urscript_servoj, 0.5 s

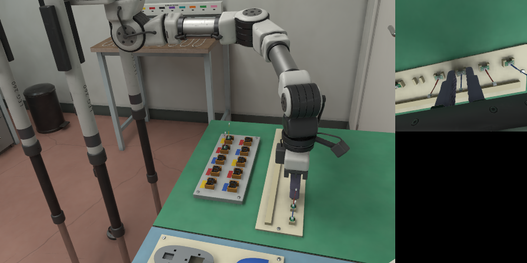R joints -9 91 101 81 87 79 109, 749 -302 828, 0 0 -100, 0 -100 0, 18. Torso joints 635. Base. Camera 752 -934 1346, -29 82 -50, 95 29 -8
servoj([-0.1585, 1.5890, 1.7600, 1.4092, 1.5245, 1.3838, 1.8971])
rq_move(213)
set_torso([0.635])
set_base([0.000, 0.000, 0.0000])

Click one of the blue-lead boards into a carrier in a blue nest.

rq_move(255)
